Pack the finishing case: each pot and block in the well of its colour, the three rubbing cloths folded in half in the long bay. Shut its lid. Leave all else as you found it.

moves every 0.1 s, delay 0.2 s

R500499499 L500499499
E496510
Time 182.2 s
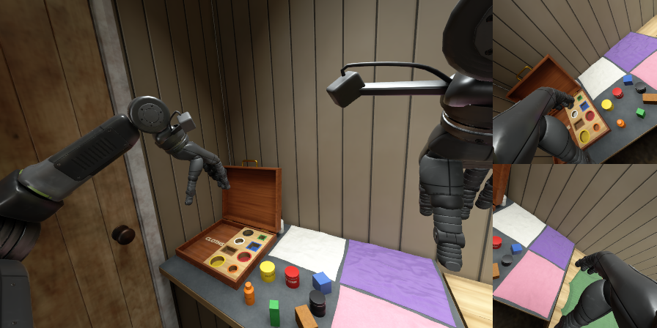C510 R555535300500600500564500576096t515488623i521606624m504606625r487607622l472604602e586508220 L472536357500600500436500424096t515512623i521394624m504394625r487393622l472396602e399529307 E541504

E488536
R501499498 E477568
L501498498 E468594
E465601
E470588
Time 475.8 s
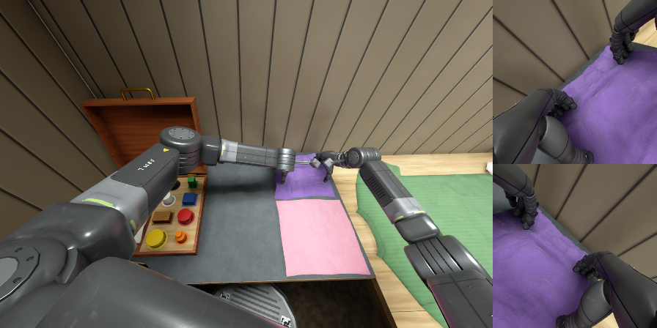C548 R580650370495600501479498598080t515498624i521592626m504595625r487591622l473598606e597599269 L538649368505600500487501401078t515500625i521410626m504404625r487410621l472408608e458578330 E518548

R499503499t500502500i500496499m500495500r500495500l500504498 Li500502500r500502500l500502501
Rm500495500r500495500 Lt500490500i500502500m500504500r500502500
Ri500495500m500495500r500495500
Ri500494501m500494501r500495500l500503499 Lt500490500m500505500r500502500l500501500
R500503498i500494501r500495500 Lt500490500i500502500m500506500r500502500l500502500
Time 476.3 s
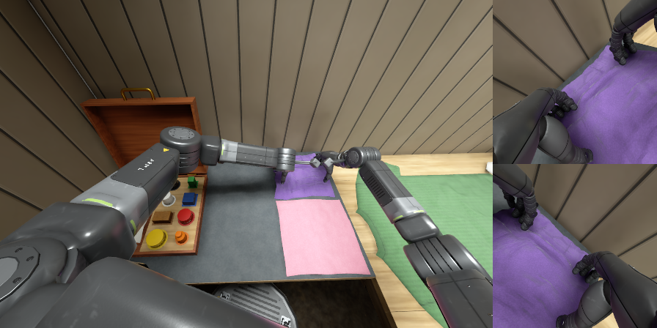C548 R580650370495600501479498598076t515498624i521586625m504593625r488583622l472601604e597599270 L538649368505600500487501401072t515498625i521413626m504407625r488413621l472411609e458578330 E518548

R500504498i500495500r500495500 Lt500490500i500503500r500503500l500502500
Ri500495500r500495500 Lt500489500l500502500
Ri500495500m500499500r500495500 Li500503500m500505501r500503500l500502500
Ri500495500r500495500 Lt501489500i500503500l500502500
Ri500494500r500495500 Li500503500m500505500r500502500l500502500
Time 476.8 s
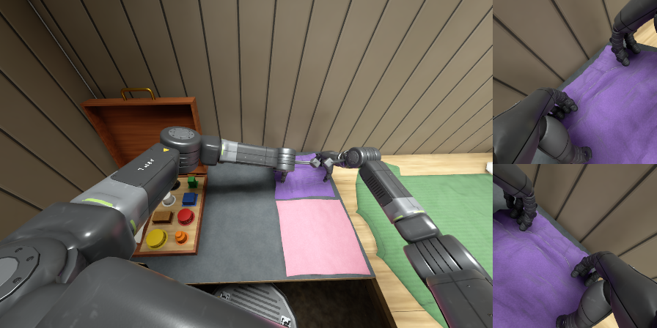C548 R580650371495600501479498598072t515499624i521578626m504592625r488576622l473602603e597599270 L538649368505600500487501401066t515494625i521416626m504411625r488416621l472414609e458578330 E518548

R500503498i500494499m500499500r500495500 L498502500t501490500i500503500m500506500r500503500l500503500
Ri500493499r500495500 Li500503500m500507500r500503500l500503500
Ri500493499r500495500 Lt500490499i500503499r500503500l500503500
Rr500495500 Lt500490499i500503499m500506499r500503500
Ri500494500r500495500 Lt500490499i500504500m500506500r500504500l500503500
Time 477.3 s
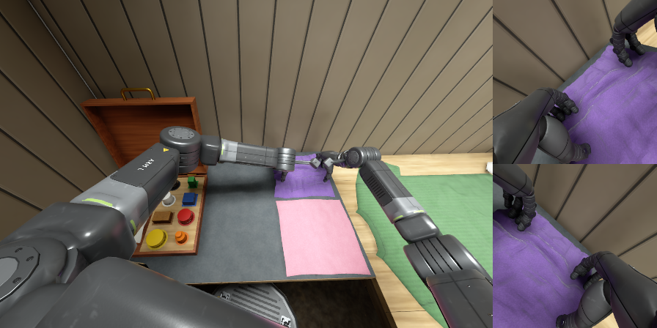C548 R580650370495600501479498598070t515499624i521574626m504592625r488568622l473602603e597599270 L538649368505600500486501401057t515490625i521420626m504414625r488420621l473418610e458577330 E518548

Rr500495500 Lt500491499i500504500m500507500r500504500l500504500
Rt500504501i500498500m500499501r499501500l500499500 Lt501491499i500504500m500506500r500504500l500504500
R500504497t500509501i500496499m500498500r500513500 Lt501492499i500504499m500507499r500504500l500504500
Rt500514501i500494498m500497500l500499501 L499502498t500494500i500504500m500507500r500504500l500504500
Rt500515500i500493498m500496500l500498501 Lt500495500i500504500m500507500r500504500l500504500
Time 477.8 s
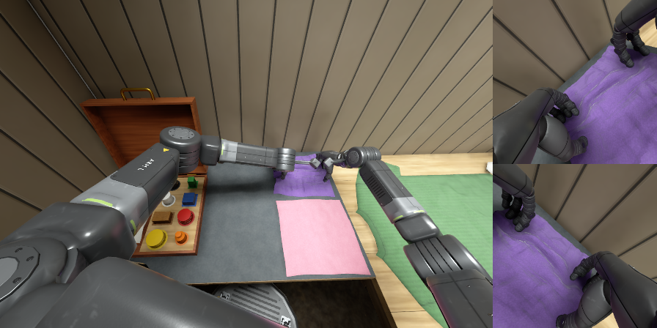C548 R580649370495600501479498598068t515499624i521572626m504591625r488563622l473600604e597599269 L538649368505600501487502401039t515478623i521426625m504420625r488426621l472424610e457578330 E518548

L499503498m500506500r500504500l500503500
R500503499i500498500l500501500 Lt500495499i500504499m500507499r500504500l500504500
Rt500511500i500498500m500495500r500498500 Lt500494499i500504499m500507499r500504500
Rt500511500i500497500m500494500l500501500 Lm500507499l500503500
Rm500494500r500497500l500499501 Li500503500r500503500
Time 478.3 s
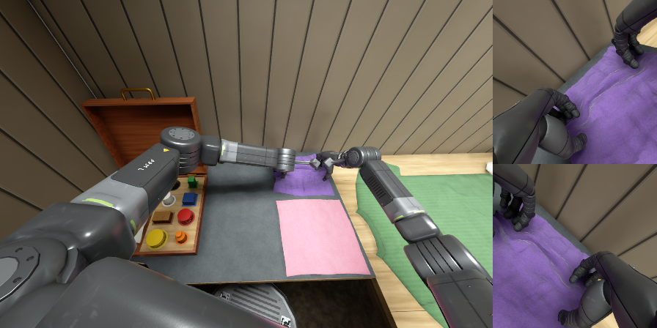C548 R580649370495600500479499598057t515507624i521566624m504591625r488575622l472599605e597599270 L538649369505600501487502401030t516474623i521431625m504425625r488431622l472430610e458578330 E518548

Rt500511500i500498500m500494500 Lt500497499m500506499r500503500l500502500
Ri500498500m500495500r500498500l499500500 Lt500497499i500503500m500506499r500503500
Rt500511500i500498500m500495500r500498500l500499501 L499502497r500503500l500502500
Ri500498500m500495500l500499501 L499503497t499498500m500505500
R499503499m500495500r499498500l500499500 Lt499498500i500502500m500505500
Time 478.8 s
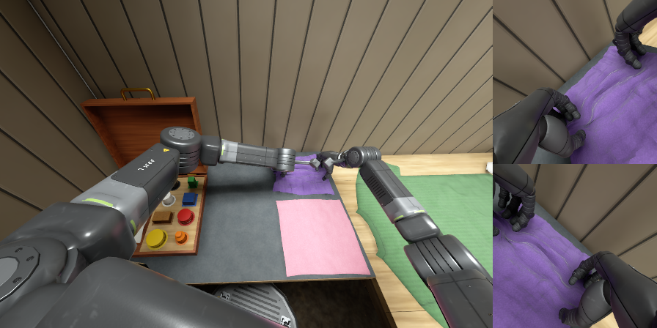C548 R580649370495600500478499598050t515509624i521562624m504587625r488571622l472597606e597599270 L538649369505600502487502401022t517468622i521434624m504428625r487435621l472433610e458578330 E518548

Rt500511499i500498500m500495500 Lm500505499r500502500l501501500
Rm500495500r500498500l500498501 Lt500498500i500502500m500506499l500502500
R500502499t501510499i500498500m500495500r500498500l500498501 Lt500498500i500502500r500502500
Rt501509499i500497500m500494500r500497500 Lt500498500i500502500l500502500
R500503498t500508499i500496499m500493499r500497500 Lt500498500i500502500m501506500r500501500
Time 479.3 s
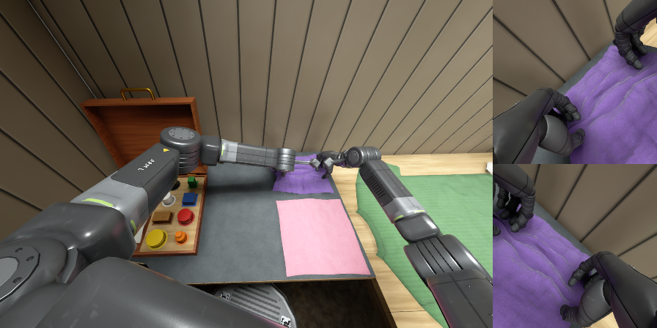C548 R580649370495600500479499598042t515515624i521559624m504584625r487568622l473592608e597599269 L538649369505600502487502401017t516466622i520437624m504430625r487438621l472435610e458578330 E518548

Rt500506499r500497500 Lr500501500l500502500
Rt500505500i500497500m500493500r500497500 Lt500498499i500502499m500506499r500502500
R500503498t500505500m500495500r500497500 Lt500498500i500502500m500507499r500502500l500502500
Rt500505500i500497500m500495500r500497500 Li500502500r500502500
Rt500506499i500497500m500494500r500497500l500499500
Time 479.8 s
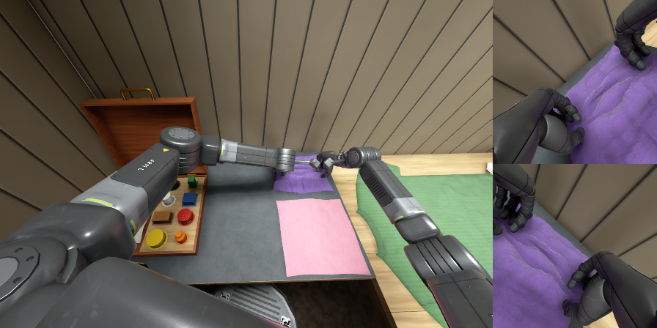C548 R580649370495600501478498598030t515522624i521554624m504579625r488564622l473591609e597599269 L538649369505600502487502401013t516464622i520439624m504432625r487439621l472438610e457578330 E518548

Rt500507499i500497500r500497500 Lt499498500i500502500m500507499r500502500l500501500
Rt500507499m500494500l500499500
Rt500505499i500497499r500497500l500498501 Lt500498499i500502499l500502500
Rt500504499m500494499 L499503496t500498499i500502499m500507498r500502500
Ri500498500r500498500l500499500
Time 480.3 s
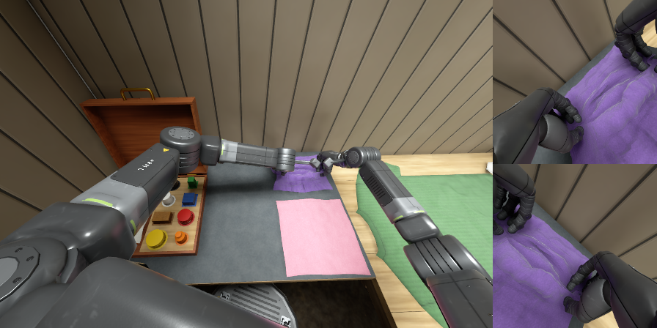C548 R579649370495600501478498598020t515528623i521551624m504575625r488560622l472589609e597599269 L538649369505600502487502401009t516462622i520442624m504433626r487442621l472440610e457578330 E518548

Rl500501500
Rt500502500i500498500r500499500l500502499
Rm500494500
Rt500503500i500498500r500499500 Lt500499500i500501500m501505499
Rt500504499i500497499m500493499r500498500
R501503496499500500500
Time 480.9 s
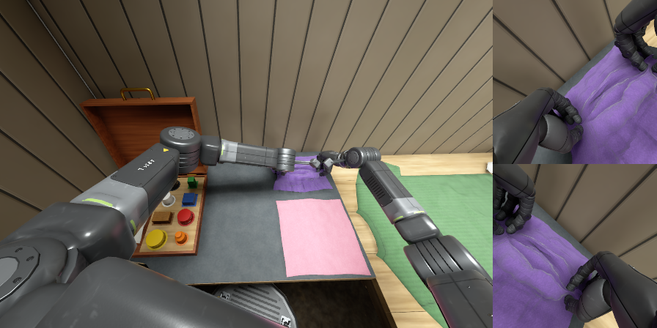C548 R579649370495600501478498598017t515530623i521548624m504574625r488557622l473587610e597600269 L538649368505600501487502401005t516460622i520443624m504436625r487444622l472441610e457578330 E518548

Rt501505499i500497499m500493499r500498500 L499501497t500499500l500501500
hold
Li500501500m500504500
Rt501505499i499496499m500495499r500499500 Lt500499500m500504500r500501500
Lt500498500i500502500l501501500
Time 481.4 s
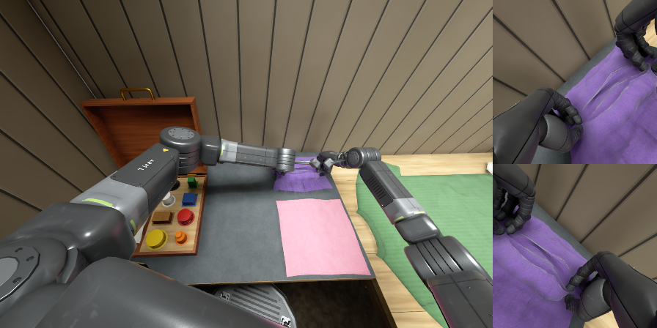C548 R579649370494600501478497598013t515531623i521548624m504570625r488555622l473586610e597600269 L538649368505600501487502401003t516459622i520444624m504438624r487444621l472442610e457578330 E518548

R501502498r500498500 L499502497m500504499r500501500
Rt501506499i500496499m500496500 Li500502500r500501500l500502500
Lt500498499m500504499r500502500
Rt501507498i500495498r500498500
Rt501509498m500496499 Li500503499m500504499
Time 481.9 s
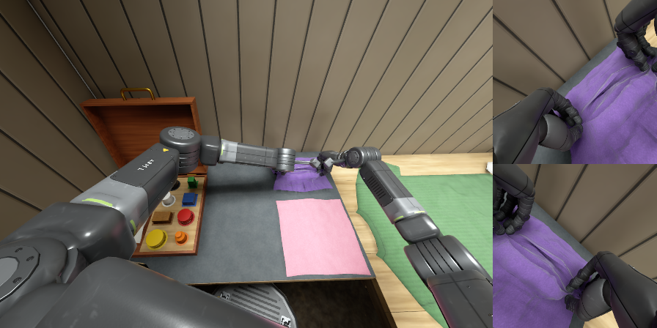C548 R579649370494600501478498598011t515531623i521546624m504567625r488553622l473586610e597599269 L538649368505600501487502401001t516458622i521445624m504440625r487445622l473443610e457578330 E518548

Ri499495498r500498500
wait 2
Rr499499500
Rt501511497i499494497m500497499 Lt500497499i500503499m500504499
Rt502518495i499490496m500495499 Lt501490496i500506497m500506498
Rt502520493i499489494m500495498 Lt501487495i500508497
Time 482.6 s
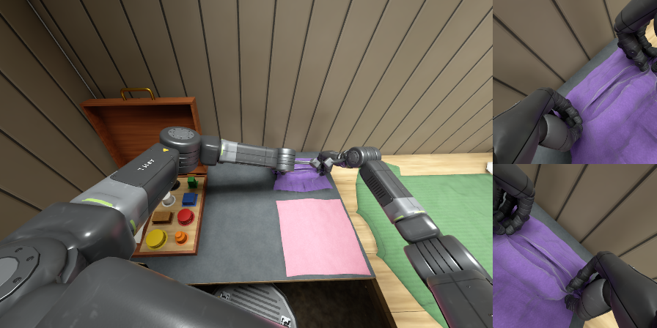C548 R579649370494600501478498598010t515531623i521546624m504564625r488551622l472586610e597599269 L538649368505600501487502401000t516457621i521445624m504441625r487447622l472444610e457578330 E518548

Ri498488495 Lm500506498
Rt502519493m500497499r500499500 Li499508497l500501500
Lt502491496i499508497m500504499r500501500l500502500
Li499509497m500504499r500502500
L499502499
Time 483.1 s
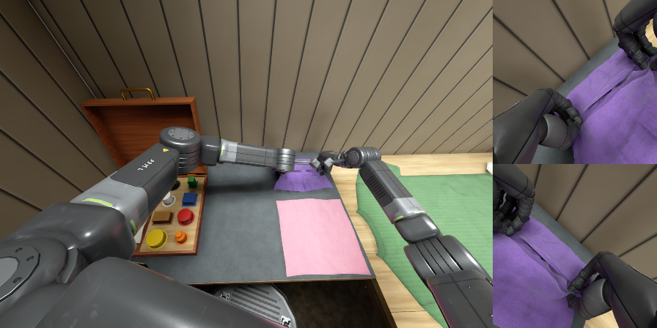C548 R579649370494600501478498598005t512534623i517548625m504560623r487550622l472587610e597600269 L538649368505600501487502401000t515452620i521446624m504445624r487447621l472444610e457578330 E518548

Lt503490496
Lm501504499r500501500l501501500
hold
Li499510496r500501500
Lt503489495m500505498l500501500
Lr500501500
R502501498 L499500498
R502499498 L499498498
R502496498 L499495498
R501492498 L499491499m500503499
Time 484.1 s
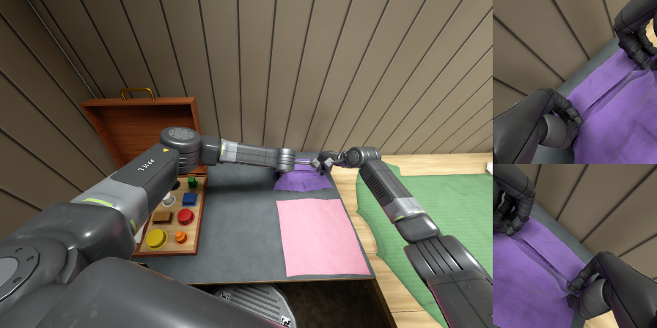C548 R579649370494600501478498598005t512534623i517548625m504559624r487549622l472587610e597599269 L538649368505600501487501401000t514452620i522446624m504447623r487449622l472448610e457578330 E518548

R500488499 L499488499
R499486499 L500487499
R499487499r500499500 L500488499
R499488499 L499488500
R499491499 L499491499t500506504i499502501m500502502r500503500l500503500
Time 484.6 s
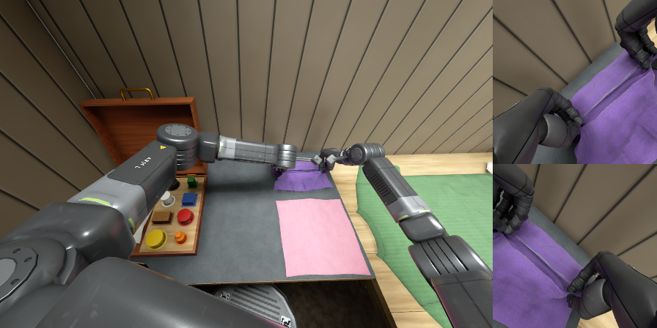C548 R580645369495600500478498598005t512534623i517548625m504558623r487549622l472587610e599598269 L538645368505600500487501401000t515452620i522446625m504448624r487450622l472448610e456576330 E518548

Li499503501r500499500l500499500
Lt500504503i500504500r500499500
Lt501498500i500505498m500502499
Lt501499499i500502498m500499499r500497500l500497500
L499499499501500500500t501507500i500494500m500492500r500492500l499492500
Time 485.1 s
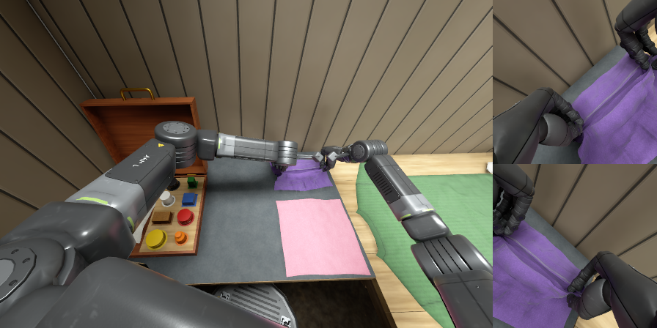C548 R579642369495600500478498598005t512534623i517548625m504558623r487548622l472588610e599598269 L538642368505600500487501401000t514457624i521447626m504450626r487450622l472447609e456574331 E518548

Lt500515501i500486501m500488501r500484501l500488500
L500499499502499499500t500517501i500487501m500486500r500489500l500487500
L500499500503499499500i499492500m500490500r500491500l501491500
L500499499503499499500t500505500l500495500
L500498499502499499500i500499499m500498500
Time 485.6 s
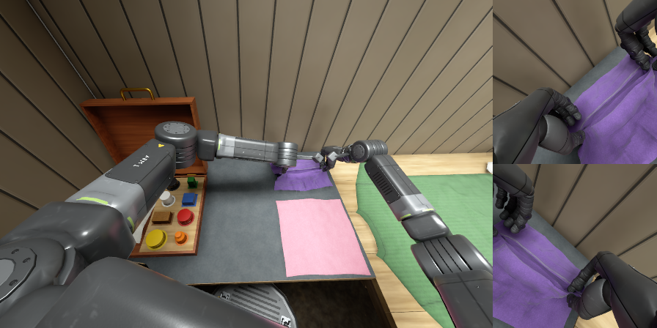C548 R579642369495600500478498598005t512534623i517548625m504558623r487548622l472588610e599597269 L538642368506600503488503401020t515471624i521434626m504436626r487436622l472433610e456574331 E518548

L500498500502499499500
hold
L499499499502500500500
hold
hold
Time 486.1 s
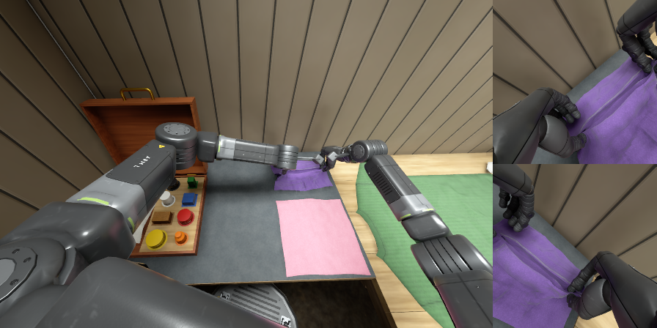C548 R579642369495600500478498598005t512534623i517548625m504558623r487548622l472588610e599597269 L538642368507600506489507401026t515474624i521433625m504433626r487432622l472430610e456575330 E518548

Lt500499500m500501500r500502500l500501500
R499500499 L499501499499500500500t500498500i500501500l500502500
R499501499 L499502499t501493498i500503499m500502499
R499503499 L500504499498500500500t500499500i500501500m500501500
R499505499 L500505500498500500500t500496500i500502500m500502500
R500507499 L500506500498500500500t500494499i500503500m500502500
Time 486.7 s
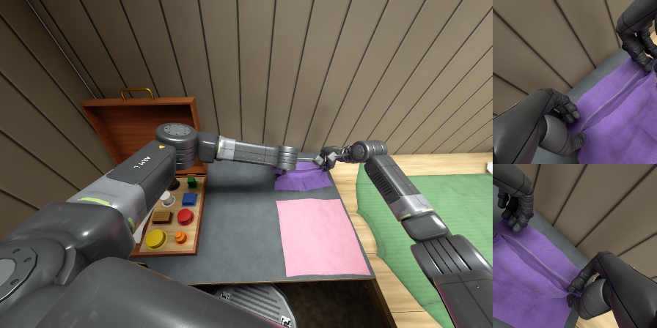C548 R579643369495600500478498598005t512534623i517548625m504558623r487548622l472588610e599598269 L538643368506600507489507401022t515471624i521434625m504434625r487434622l472432610e456576330 E518548

R500507499 L499507499498501500500t500502500i500501500m501500500
R499506499 L499507498497501500500t500504501i500499500m500499500
R498505499 L499505499
R499503499 L500503500499500501500
Rm500499500 L500502499499500501500
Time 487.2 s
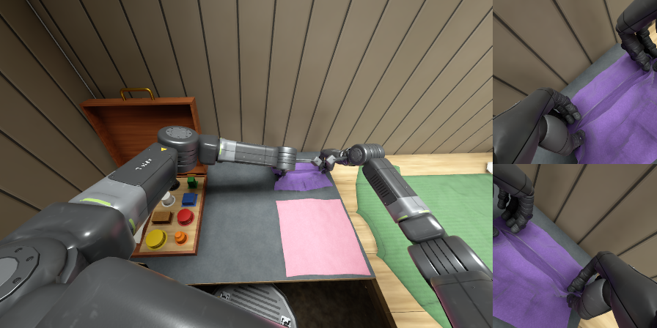C548 R580646369494600500478498598004t512534623i517548625m504558623r487548622l472588609e598599268 L538647368506600502488503401019t515470624i521436625m504435625r487434622l472432610e456577330 E518548

R500500499
hold
R499500499
hold
hold
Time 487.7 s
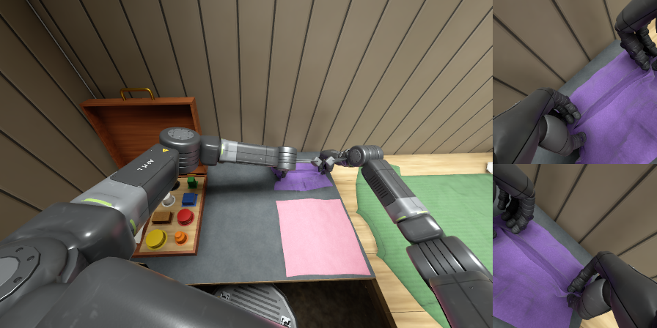C548 R580647369495600500478498598004t512534623i517548625m504558623r487548622l472588609e598599268 L538648368505600500488501401021t515471625i521435625m504435625r487434622l472432610e457578329 E518548

hold
L499499500
R499500499 L499500500
R499502499 L499503499
R499504499 L499504499
R499505499 L499504499
L500503499
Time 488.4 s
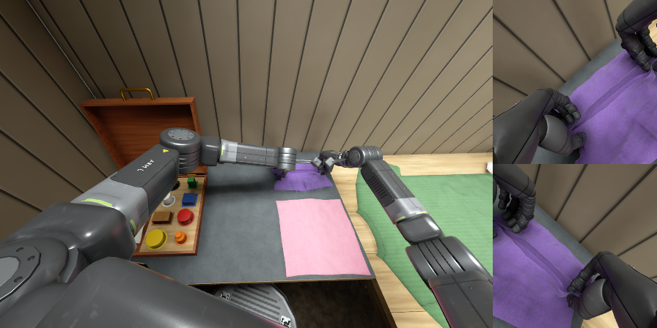C548 R580649369495600500478498598004t512534623i517548625m504559624r487548622l472588609e598599268 L538649368505600500488501401022t515471625i521435625m504435625r487434622l472432610e457578329 E518548

hold
R499502500
Li500500501
hold
Lt500501500
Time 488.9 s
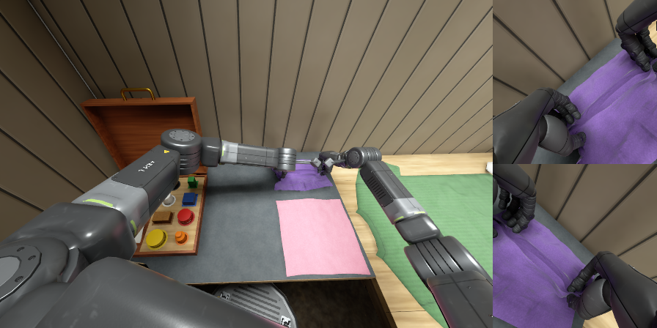C548 R580649370495600501478498598004t512534623i517548625m504558624r487548622l472588609e597600269 L539649368505600500488501401022t515471625i521434626m504434625r487434622l472432610e458579330 E518548

L499501499
Li500500499
hold
Rt505517495i502488495r500501500l500499500 L499502499t500503500i500497500m501497501r500498500l500497500
Rt504509498i503497499m500501501r499506500l500493501 Lt500504499m501497500
Rt503501501i503509501m500503502r500509500l502482500 Lt500504500i500498500
Rt503497501i502510500m500504501r500510500l501484499 Lt500504500m500496501
Ri502512500m500503501r500506500l501488498 Lt500504501
Rt502495501i502513500m500503501r500504500
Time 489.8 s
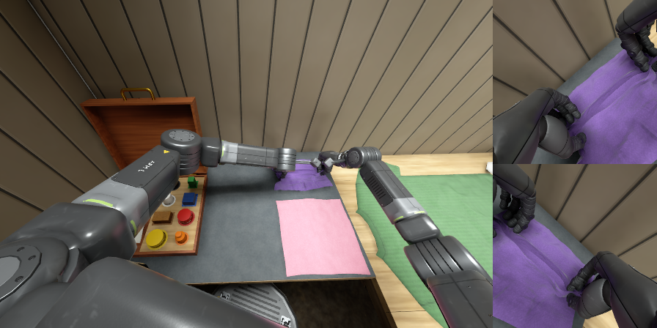C548 R580649370495600500478498598005t513535623i519549625m504559624r487551622l472581611e597600269 L538649368505600501488501401024t515473624i521433626m505434625r487432622l472430610e458579330 E518548

Ri502511500m500503501r500505500l500497499 Lt500503501r500501500l501502500
Rt502495501i500505500 L499502498t501497500i500502500m500500501r500505500l501506500
Rt502492501m500506501r500506500l500501500 Lt500498500m500499501r500504500l500505500
R499502498t502492502i499498501m500506501r500504500l500502500 Lt501500500i499500500m500498500r500500499l500500499
Rt502490502i500501501m500508501r500505500l500504500 L499502499t500505500i500495500m500495500r500493500l500492500
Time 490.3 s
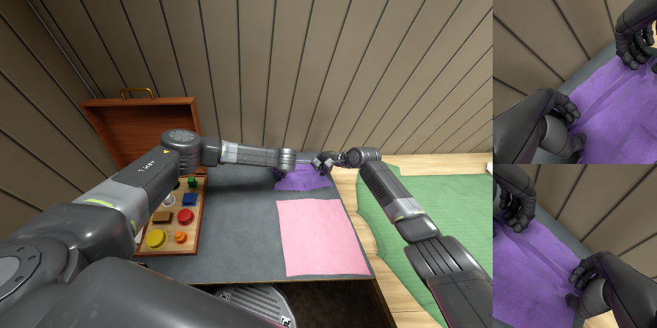C548 R579649370495600501478498598017t514533624i522567625m504562625r487562621l473565609e597600269 L538649368505600501488501401025t515473624i521433625m504433625r487434622l473432610e458579329 E518548

Rt502490501i500501500m500507501 Lt500506500i500494500m500494500r500491500l500491500
Rt502489501 Lt500507501i500494500
R500503498 Lt500507501i500497500m499495501
Rt501488501i500503500m500506501r500502500l500503500 Lt500511501i500496500m499494501r500497500l500497500
Rt501488501 Lt500511501m499494501
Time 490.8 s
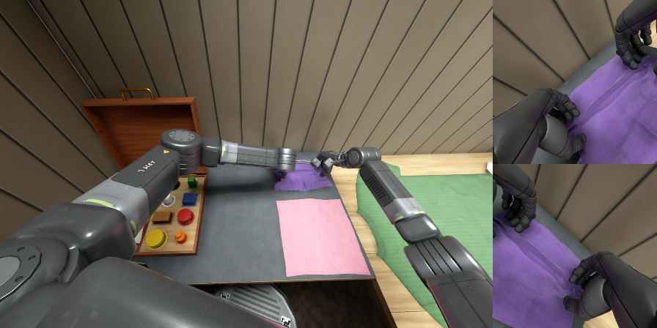C548 R579649370495600501478498598025t516528624i521567625m504569625r487568621l473569609e597600269 L538650368505600501488501401030t515474623i521428625m504429624r487428622l472426609e458579329 E518548

Rt500488501r500502500 Lt500511501i500499500m500494501
R500502498 Lt500510501
Rt499488500i500502500m500506500r500503500l500503500 Lt500512501i500498500m500494501r500498500l500497500
Lt500512501m500494501
Rt499488500i500504500m500507500r500504500l500504500 Lt500514500i500496500m500492501r500496500l500496500
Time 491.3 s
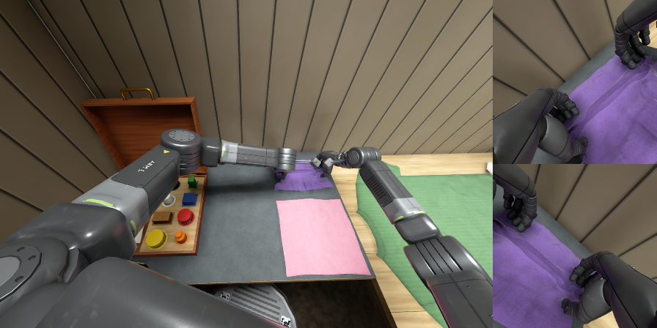C548 R579649370495600501478498598034t517522624i521570625m504572625r487570621l472572609e597600269 L539649368506600501488501401040t515480624i521425625m504424625r487425622l472423609e458579329 E518548

Rl500503500 Lt500514500
R500503497t499492501
Rt499502500i500498500m500500501r500496500l500496500
Rt500510499i500494499m500497500r500495500l500495500 Lt500496500i500502500m500499500r500504500l500504500
R501503498t501517498i499492499m500494499 Lt500487499i500505500m500502500r500505500l500505500
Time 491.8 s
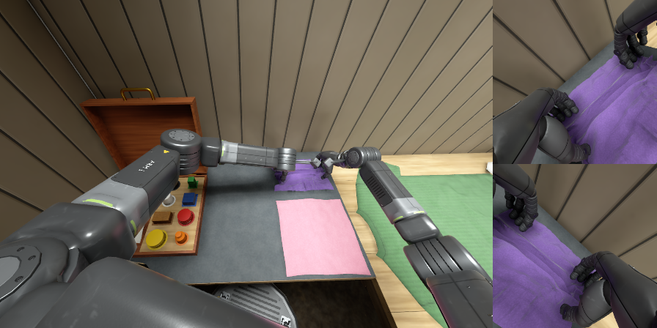C548 R579649370494600501478498598046t516515624i521574625m504578625r487575621l472577609e597600269 L539649368506600501488501401056t515491624i521421625m504419625r487421622l472419609e458579329 E518548

Rt501518497i499493499 Lt501479498i500508499m500505499
Rt500511498m500494499r500498500l500498500 Lt501477497i500508499m500506499
Rt500503499i500499500r500499500l500499500 Lt501485497i500504499
R500501498t499494501i500505500m500498500r500503500l500503500 Lt500499500i500497501m500501500r500497500l500497500
Rt499487502i501510501m500501501r500507500l500507500 Lt499514502i500490501m500497501r500494500l500494500
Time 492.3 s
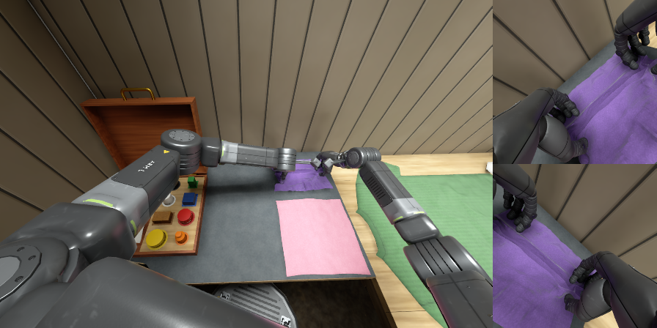C548 R579650370494600501478498598024t516532622i520565624m504576625r487569621l472571609e597600269 L539649368505600500488501401037t515478624i521429624m504422625r487425622l472423609e458579329 E518548

Rt499486502i501511501r500508500l500508500 L499502498t499517502i500489501m500495501r500493500l500493500
Rt500488502 L499502498t499516501i500491500m500495501
Rt500489502m500501501 Lt500515501i500496500m500495501
Rt500490501 Lt500515501i500499500m500495501
Rt500490501 Lt500514501i500501500
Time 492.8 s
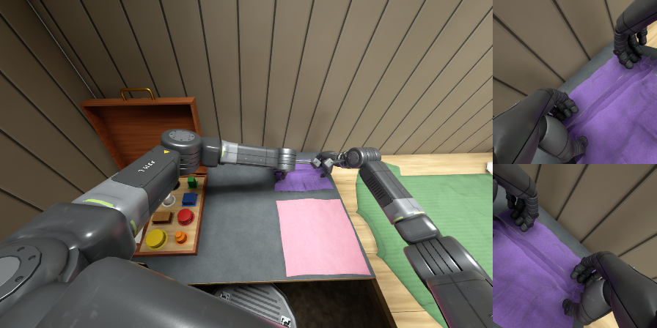C548 R579649370495600501478498598039t515522623i521576625m504576625r487577622l472579609e597600269 L539649368506600501488501401045t515480623i521419625m504421625r487419622l472416610e458579329 E518548

Rt500490500m500502500 Lt500513500m500496501
Rt500490500
Rt499488500i500502500m500505500r500502500l500502500 Lt500513499i500498500m500495500r500498500l501498500
Rt499489500 Lm500495501
R501503498t500488500i500504500m500507500r500504500l500504500 L499502498t500508500i500496500m500493501r500496500l501498500
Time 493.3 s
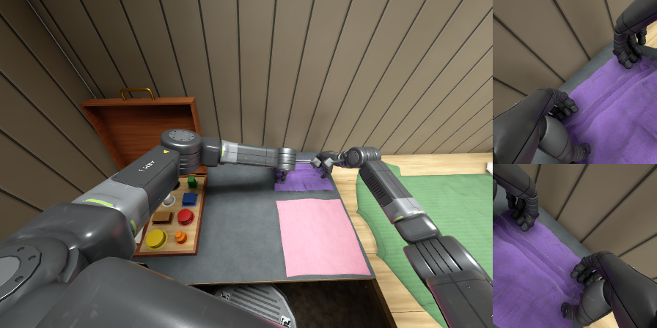C548 R579649370495600501478498598044t515518624i521577625m504576625r487577621l472579609e597600269 L539649368506600500488501401056t515489624i521418625m504418625r487418622l472416610e458579329 E518548

Rt500489500m500506500 Lt500506500m500492501l500497500
Lt500500501
Lt500495500i500503500m500499500r500504500l500504500
Lt500487501i500507500m500503500r500507500l500508500
Rt500502500i499498500r500496500l501496500 Lt501479500i500510500m500505500
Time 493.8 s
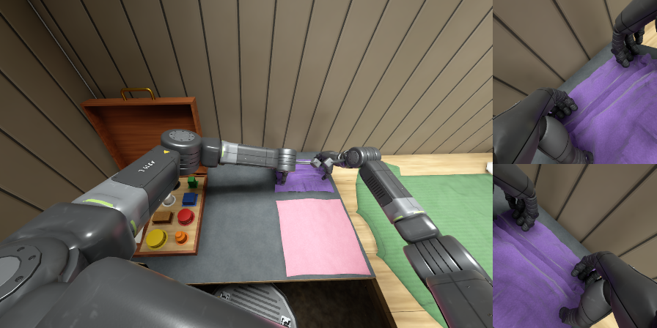C548 R579649370494600501478498598057t515510624i521581625m504584625r487581621l472584609e597600269 L539649368506600501488501401071t515501624i521415625m504415625r487414622l473411609e458579329 E518548

Rt500509500i499496500m500498500 Lt501478500i500509500m500506500r500504500l500503499
Rt500511500i500495500m500497500l500496500 Lt501483500m500506500r500504500l500503500
Rt500509500i500497500m500497500l500499500 Lt501489500i500501500m500503500r500502500l500501500
R500502500t500503500i500502500m500499500r500503500l500503500 Lt500498499i500494500m500497500r500496500l500496501
Rt499498500i500506500m500501500r500506500l500506500 Lt500505499i500488500m500492500r500490500l500493501
